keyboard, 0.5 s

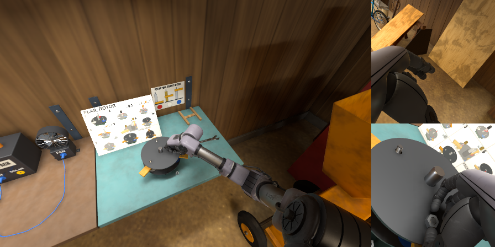R -60 730 503, 2 100 0, -88 2 47, 13, tips 15 27 108, 23 66 109, 5 43 74, -11 40 66, -27 37 59. L -563 333 -273, -82 57 3, 3 0 100, 96, tips 15 12 123, 26 -105 124, 5 -106 125, -16 -106 122, -40 -102 103. Base. Head -58 45. Camera 854, 0 71 71, 100 0 0

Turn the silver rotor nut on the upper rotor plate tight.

R> a1 s2 q60 x1 thumb 0 2 0
